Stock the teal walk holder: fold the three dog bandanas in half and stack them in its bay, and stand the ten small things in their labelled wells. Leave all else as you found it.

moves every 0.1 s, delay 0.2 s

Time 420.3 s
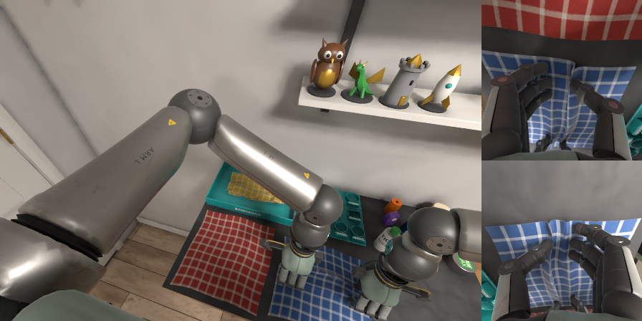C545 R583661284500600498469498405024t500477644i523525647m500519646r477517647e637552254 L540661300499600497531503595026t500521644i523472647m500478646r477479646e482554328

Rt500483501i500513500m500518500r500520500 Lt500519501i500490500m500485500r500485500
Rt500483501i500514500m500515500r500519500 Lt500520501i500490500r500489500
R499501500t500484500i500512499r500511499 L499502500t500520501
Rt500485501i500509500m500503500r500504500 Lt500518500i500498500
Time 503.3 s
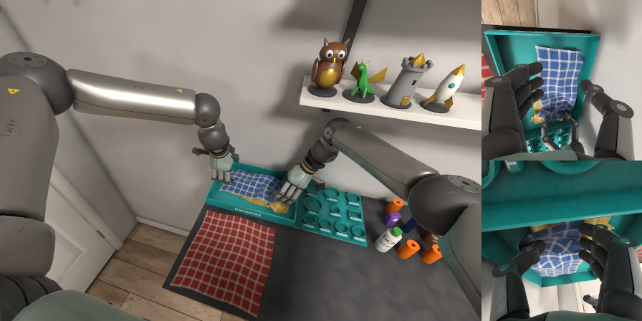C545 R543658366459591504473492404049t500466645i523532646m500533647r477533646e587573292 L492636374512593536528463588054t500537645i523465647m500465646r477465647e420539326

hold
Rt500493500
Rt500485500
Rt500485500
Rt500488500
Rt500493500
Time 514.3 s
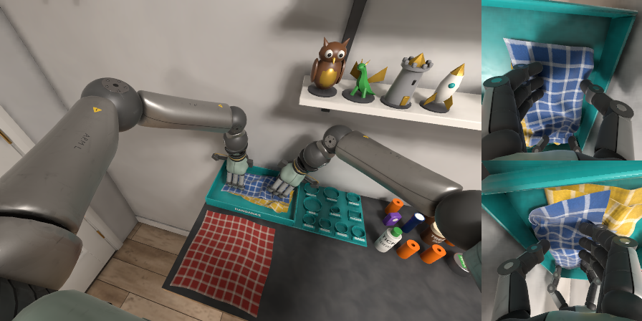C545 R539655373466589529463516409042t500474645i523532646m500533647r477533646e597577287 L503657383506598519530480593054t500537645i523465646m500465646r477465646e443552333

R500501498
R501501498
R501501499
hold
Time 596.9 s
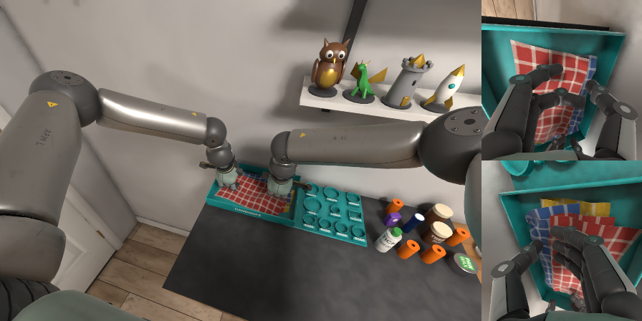C545 R539652364512592537472539412014t500461646i523494643m500493643r477493643e577545295 L496653376512592537528461588008t500545645i523492647m500520610r477492647e426548330

R501496497500500502500 L501496500498500501500
R501494497501500504500 L502494501498500501500
R502493497501500506500 L502493501497501501500
R502494496501500507500 L502494501496501501500
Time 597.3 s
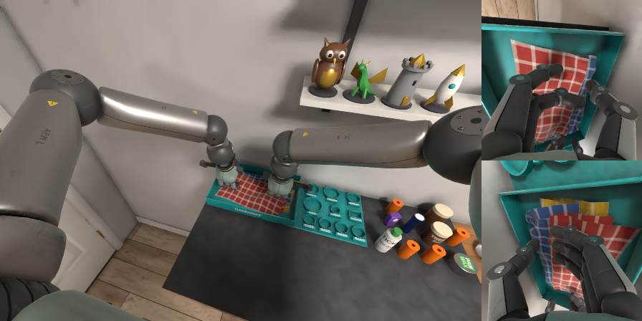C545 R539651364510592537471538412018t500458645i523494643m500493643r477493643e578545295 L496652376511593535528463589008t500545645i523492647m500520610r477492647e427547330

R502495495501500507500 L502496502496500501500
R502495495499499507500 L502498503497500501500
R502496495498499508500 L502498502497500501500
R502497495498499508500 L501499502497500501500
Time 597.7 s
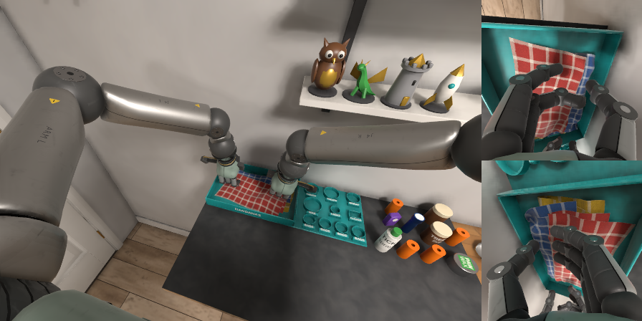C545 R539649362500593538467536413018t500457645i523494643m500493643r477493643e586544293 L496650377510595530529468590008t500545645i523492647m500520610r477492647e429546330

R502497495499499508500 L501499502498500501500
R503497494499499508500 L502499502498500501500
R503498494498499508500 L503499502497500501500
R503498495498499508500 L503500502497500501500
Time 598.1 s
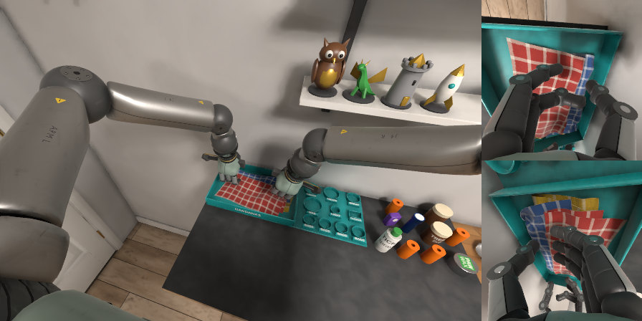C545 R539648361490593536465530411018t500457645i523494643m500493643r477493643e594544290 L497650378509596526529472591008t500545645i523492647m500520610r477492647e431546331

R503498495498499507500 L502500502498500501500
R503498495499499507500 L501500502498500501500
R503498495499499506500 L501500501498500501500
R502499496499499504500 L501500501
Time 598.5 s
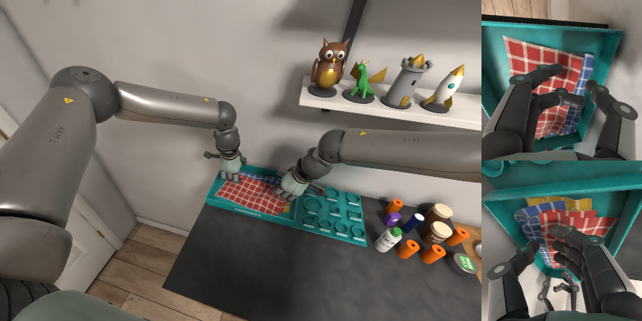C545 R540648359478592532463523410018t500457645i523494643m500493643r477493643e601546287 L497650380507597522530477593008t500545645i523492647m500520610r477492647e434546331

R501500497499499503500 L501499500499500501500
R501500498
L500499499
hold
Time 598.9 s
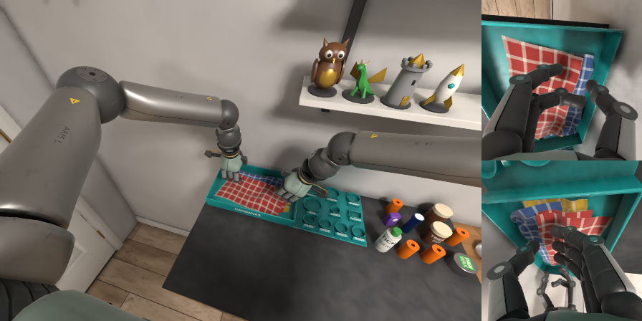C545 R541648358472591531463519409018t500457645i523494643m500493643r477493643e605548285 L498651381506598520530479593008t500545645i523492647m500520610r477492647e436547332

hold
Ri500504500m500502499r500503500
Rm500498498r500499498
Ri500504500m500498497
Ri500504500m500496497r500497497
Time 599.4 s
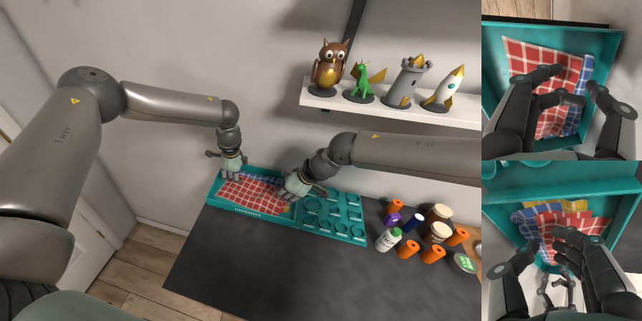C545 R541648358472591531463519409018t500457645i523495643m500494642r477493642e606548285 L498651381506598520530479593008t500545645i523492647m500520610r477492647e437547332

Ri500504500m500497497r500497497
Ri500504500m500497497
Ri500505500m500498497r500498497
Ri500505501m500498497r500498497
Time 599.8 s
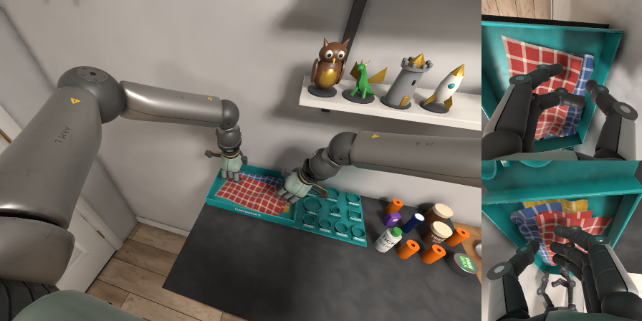C545 R541648358472591531463519409015t500457645i523500643m500490639r477491639e606548285 L498651381506598520530479593008t500545645i523492647m500520610r477492647e437547332

Ri500506501m500498497r500498497
Ri500506502m500498497r500498497
Ri500506501m500498497r500498497
Ri500506501m500498497r500498497
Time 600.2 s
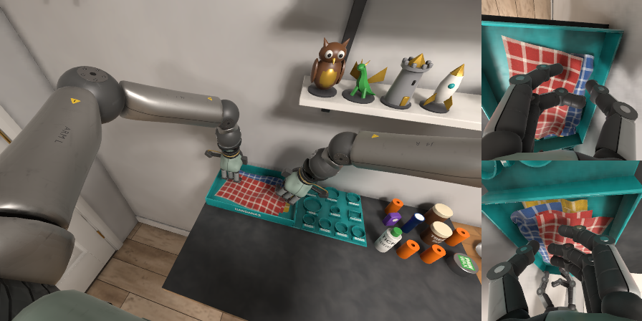C545 R541648358472591531463519409012t500457645i523505643m500488635r477488636e606548285 L498651381506598520530479593008t500545645i523492647m500520610r477492647e437547332

Ri500506501m500498497r500498497 Lt500491500i500496500r500506497
Ri500507501m500498497r500498497 Lt500487500r500509496
Ri500507501m500498497r500498497 Li500496500r500509496
Ri500507501m500498497r500498497 Li500496499r500509495
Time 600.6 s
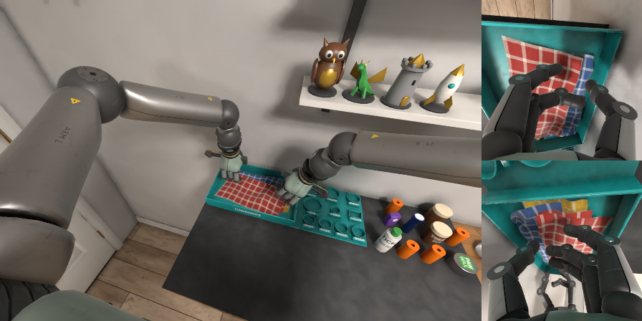C545 R541648358472591531463519409010t500457645i523512645m500485631r477486632e606548285 L498651381506598520530479593005t500542645i523491647m500520610r477495645e437547332

Ri500507501m500499497r500498497 Li500496499r500509495
Ri500507501m500499497r500499497 Li500496499r500508495
Ri500507501m500499497r500499497 Li500495500r500507495
Ri500507500m500499497r500499497 Li500494501
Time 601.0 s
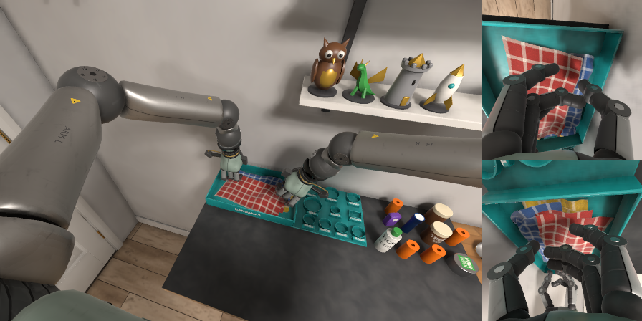C545 R541648358472591531463519409008t500457645i523520646m500483628r477484629e606548285 L498651381506598520530479593000t500533645i523487646m500520610r477506640e437547332

Ri500507500m500499497r500499497 Li500493501r500503497
Ri500507500m500499497r500499497 Li500493501r500503497
Rm500499497r500499497 Li500494500r500502497
Rm500499497r500499497 Li500494500r500502497
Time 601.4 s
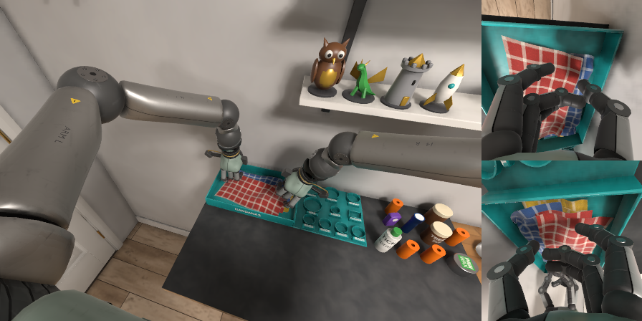C545 R541648358472591531463519409007t500457645i523527646m500482624r477482625e606548285 L498651381506598520530479593000t500533645i523481646m500520610r477511636e437547332

Ri500502500m500499497r500499497 Li500494500r500502497
Rm500499497r500499497 Li500493500r500502497
Rm500499497r500499497e502510500 Li500493500r500502497
Rm500499497r500499497e506518498 Lr500501497
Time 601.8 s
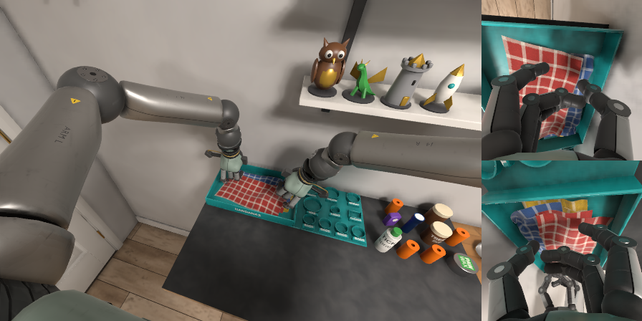C545 R541648358472591531463519409005t500457645i523532647m500481620r477481621e606548285 L498651381506598520530479593000t500533645i523473647m500520610r477514632e437547332

Rm500499497r500499497e507525498 Lr500501497e503499500
R500499499m500499497r500499497e506528497 Li500499500r500501497e503499500
Rm500500497r500499497e504528497 Lr500501497
Rm500500497r500500497e503528496 Lr500501497
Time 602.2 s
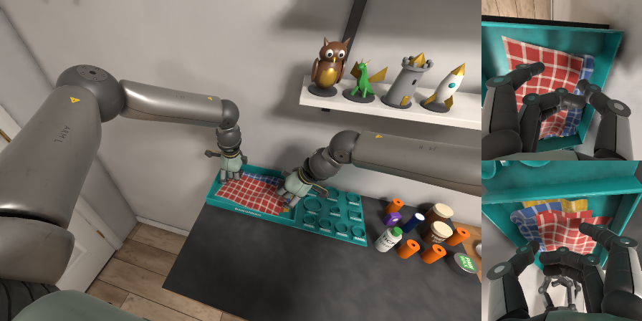C545 R541648358472591531463519409005t500457645i523533646m500480617r477480618e608554284 L498650381506598520530479593000t500533645i523467647m500520610r477516628e437546332

Rm500500497r500500497e501525497 Lr500501497
Rm500500497r500500497e500521497 Lr500501497
R500499499m500500497r500500497 Lr500501497
Rm500500497r500500497 Lr500501497
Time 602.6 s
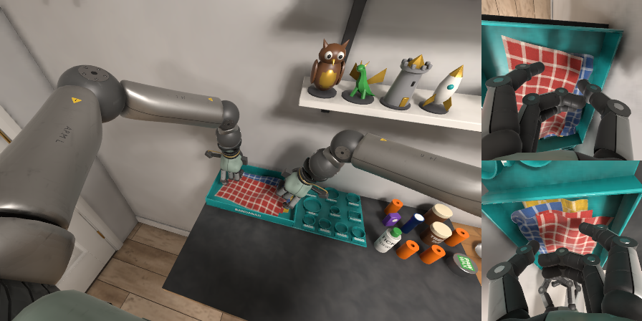C545 R541648358472591531463519409004t500457645i523533646m500479614r477480614e610566282 L498651381506598520530479593000t500533645i523467647m500520610r477517625e437546332

Rm500500497r500500497 Lr500501497
Rm500500497r500500497 Lr500501497
Rt500501500m500500497r500500497 Lr500501497
Rt500511501r500500497 Lr500501497
Rt500511501 Lr500501497
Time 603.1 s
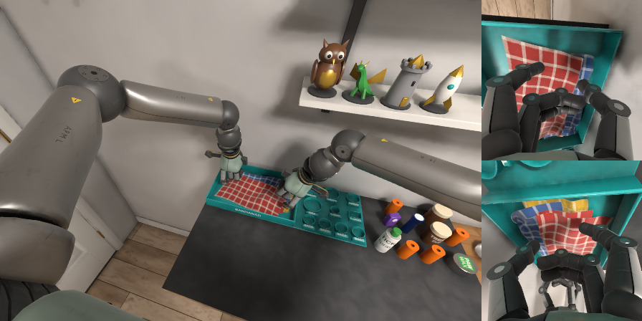C545 R541648358472591531463519409003t500458645i523533646m500479608r477479609e610569282 L498651381506598520530479593000t500533645i523467647m500520610r477519620e437546332

Rt500514499 Lr500501497
Rt500515498 Lr500501497
Rt500515498 Lr500500497
Rt500514497 Lr500500497
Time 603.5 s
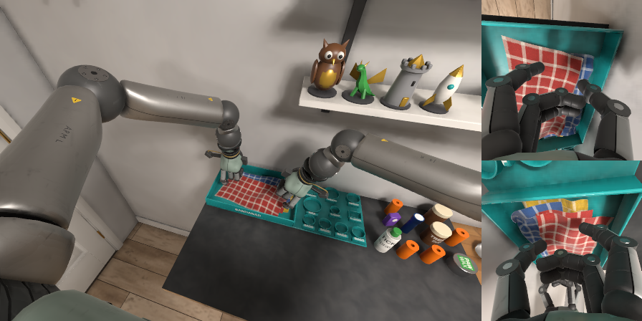C545 R541648358472591531463519409000t500470644i523533646m500479607r477479607e610569282 L498651381506598520530479593000t500533645i523467647m500520610r477520616e437546332

Rt500511497 Lr500500497
Rt500508498 Lr500500497
Rt500506498 Lt500499499r500500497
Rt500504498 Lt500497498
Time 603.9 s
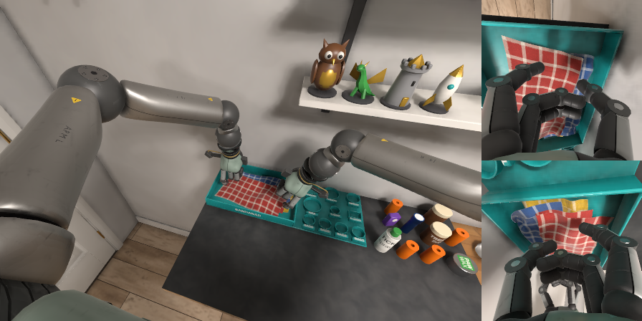C545 R541648358472591531463519409000t500485642i523533646m500479607r477479607e610569282 L498651381506598520530479593000t500532645i523467647m500520610r477520612e437546332

Lt500498499
Lt500499499
Rt500503498 Lt500500499
hold
R500500499499500501500 L500500499t500500499
R500502499497499501500t500503498 L500502499
R500503500496498502500 L500503499t500499499
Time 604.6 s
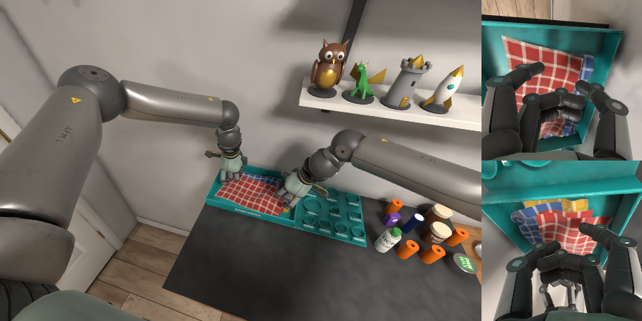C545 R541648358472591531463519409000t500490639i523533646m500480606r477479607e610569282 L498651381506598520530479593000t500529642i523467647m500520610r477520610e437546332

R499504501495498502500 L499503499
R500505501494498502500t500503498 L499503499t500498499
R499505501494497502500 L499503499t500498499
R499505500494497502500t500503498 L500503499t500498499
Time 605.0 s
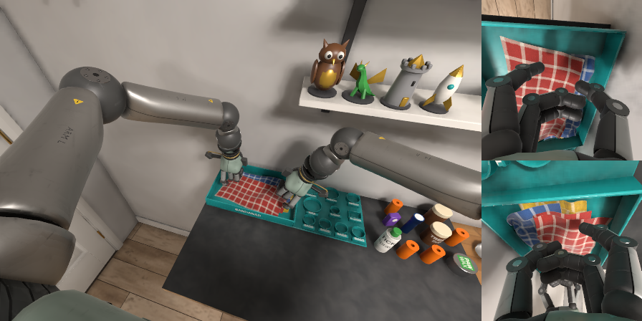C545 R541650358469592525465513407000t500491638i523533646m500480606r477479607e608569283 L498653381506598520530479593000t500529641i523467647m500520610r477520610e437547332

R499505500494497502500 L500503498t500498499
R500505500493497502500 L500503498t500498499
R499505500494498502500 L500502499500500499500
R499504500495498502500 L500502499t500498498
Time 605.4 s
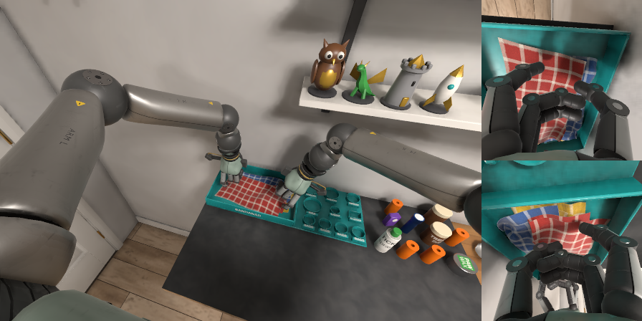C545 R540653359465593514469503405000t500492637i523533646m500480606r477479607e603569286 L497654381506598520530479593000t500527640i523467647m500520610r477520610e438548332

R500503499496498501500
R499501499497499501500 L501500498
L501500498t500498498
hold
